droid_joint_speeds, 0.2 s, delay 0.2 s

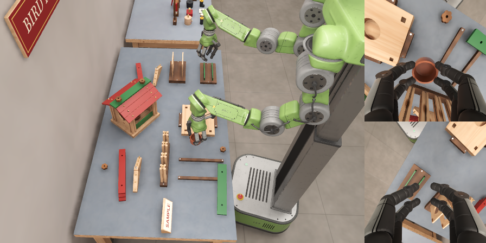R joints 10 -6 71 41 131 134 68, 527 -273 201, 0 0 -100, 60 80 0, 22, tips 18 -19 147, 18 19 146, -18 19 146, -18 -19 147. L joints 2 -19 51 71 45 -128 -7, 452 214 110, 0 1 -100, -63 77 1, 39, tips 19 27 146, 18 -28 146, -18 -28 146, -18 26 146. Torso joints 825. Base. Camera 290 1022 1254, 17 -60 -78, -96 -29 1

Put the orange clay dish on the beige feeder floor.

[0.00, -0.03, 0.17, -0.15, 0.01, -0.02, 0.01, 0.83, 0.000, 0.000, 0.000, 0.000, 0.000, 0.000, 0.000, 0.000, 0.000, 0.000, 0.000, 0.000, -0.63, 0.41, -0.21, -0.23, -0.05, 0.06, -0.02, 0.81, 0.000, 0.000, 0.000, 0.000, 0.000, 0.000, 0.000, 0.000, 0.000, 0.000, 0.000, 0.000, -0.022, 0.000, 0.000, 0.00]
